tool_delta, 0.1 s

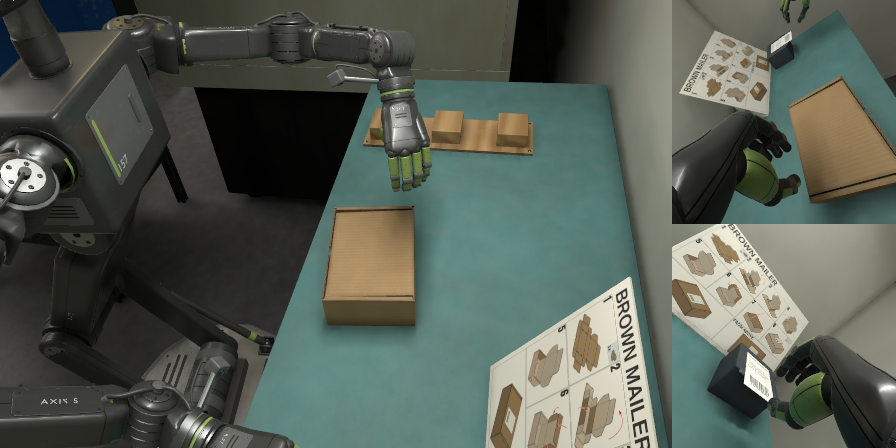R -116 710 249, 52 77 -37, 77 -61 -18, 29, tips 15 25 124, 21 68 125, 4 69 125, -13 69 121, -28 72 109. L 39 652 782, 0 100 0, -9 0 100, 31, tips 15 -24 124, 21 -70 125, 4 -70 125, -13 -70 122, -27 -73 110. Base. Camera 1690, -8 69 72, 99 11 0

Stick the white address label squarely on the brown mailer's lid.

R501500500500500500499t500500500i500500500m500499500r500500500l500500500 L500500500500500500501t500500500i500500500m500500500r500500500l500500500 B500500500
